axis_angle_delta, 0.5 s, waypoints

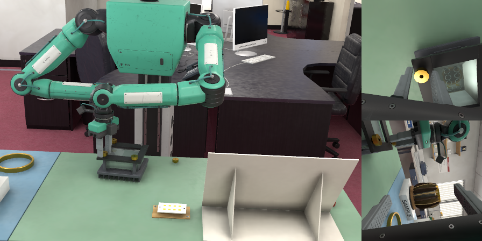R 319 -168 180, 100 0 0, 0 0 100, 110. L 544 -62 105, 1 -1 -100, -91 41 -1, 32. Base. Camera 2004 375 805, -93 -11 -35, -13 99 4

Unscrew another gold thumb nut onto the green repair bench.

right position: 0.0 0.0 0.0
left position: 0.0 -0.1 0.0; rotation: -0.01 0.00 -1.00 62.2; gripper: 3.1
base: 0.0 0.0 0.0
